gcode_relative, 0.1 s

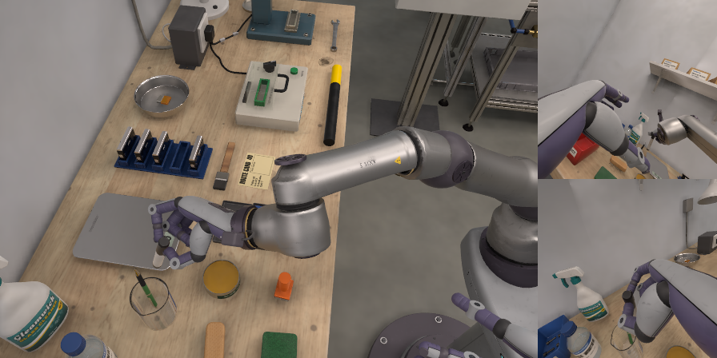R 803 -127 220, 76 24 -60, 37 -92 11, 0, tips 17 36 113, 24 65 113, 5 32 79, -11 28 71. L 437 87 318, 67 -71 -20, -72 -57 -40, 106, tips 17 12 136, 28 -115 137, 5 -116 138, -18 -116 134. Camera 680 214 847, -10 -59 -80, -99 16 0

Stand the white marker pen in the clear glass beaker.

T1 G91 G1 X5.9 Y8.7 Z-0.9 A4.2 B-0.2 C0.1 S0.0
